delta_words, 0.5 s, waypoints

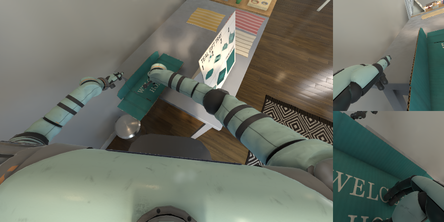R -93 585 444, 0 100 0, -42 0 91, 37, tips 13 15 104, 18 65 105, 3 64 105. L -282 565 421, 40 90 16, 15 10 -98, 0, tips 54 -81 67, 19 -68 88, 4 -70 94. Base. Head 6 63. Camera 1400, -1 92 39, 100 1 0

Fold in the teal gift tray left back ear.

R right 1 down 9 tipaway 0 close 15t501505500i500500500m500499501 L left 27 up 18 near 3 tipaway 5 cw 7 tipleft 10i500500500m500500500 B500500500
